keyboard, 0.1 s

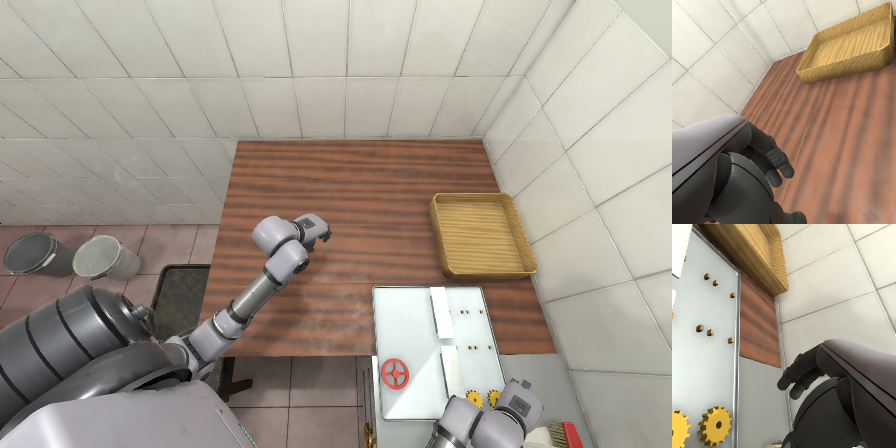R 447 804 -108, 41 87 -27, 64 -7 76, 62, tips 15 10 124, 24 87 126, 5 87 125, -11 40 66, -27 37 59. L -55 721 304, 0 100 0, -68 0 -73, 33, tips 15 -23 124, 23 -71 126, 5 -71 126, -11 -40 66, -27 -37 59. Base. Head 43 63. Camera 939, 0 89 45, 100 0 0

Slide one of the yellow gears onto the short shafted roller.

R> d6 f7 s1 k1 l2 x6 thumb 0 4 0 index 0 1 0 middle 0 2 0 ring 0 0 -1
